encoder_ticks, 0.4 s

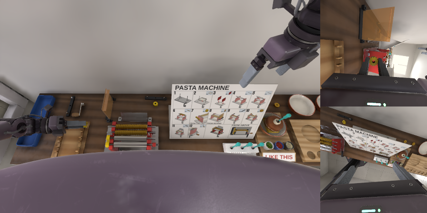R joints 156 58 -137 126 -83 32 126, 377 -276 438, 0 0 -100, 34 -94 0, 110. L joints 35 70 -91 66 -9 71 112, 364 355 97, 17 -92 -36, 0 -36 93, 24. Torso joints 927. Base. Head 0 63. Camera 118 1 767, 45 0 -89, 0 -100 0
3820,2706,493,3479,1099,2411,3484,110,2443,2844,1010,2797,1944,2853,3327,24,927,0,0,2048,2047,2764

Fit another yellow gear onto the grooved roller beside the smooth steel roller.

3820,2706,493,3479,1099,2411,3483,110,2245,2777,1190,2782,2012,2974,3372,0,927,0,0,2048,2048,2764
